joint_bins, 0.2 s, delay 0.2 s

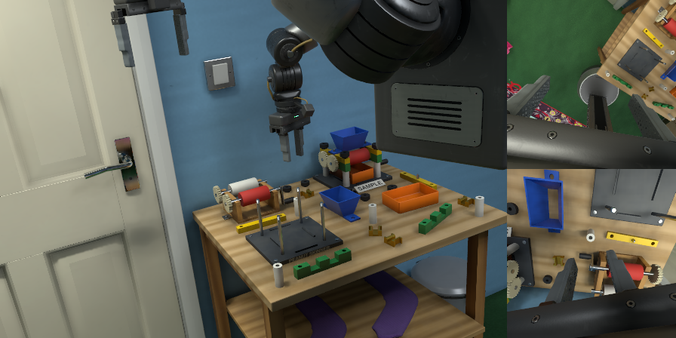R joints 93 12 -121 67 -63 14 147, 619 -182 184, -1 0 -100, 0 100 0, 42. L joints 137 18 -129 88 -71 45 151, 555 226 518, 0 0 -100, 0 -100 0, 110. Torso joints 875. Base. Camera -236 743 611, 70 -63 -34, -70 -71 -12

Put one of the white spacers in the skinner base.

114 121 125 108 135 129 120 97 128 128 128 129 128 128 128 255 128 128 128 128
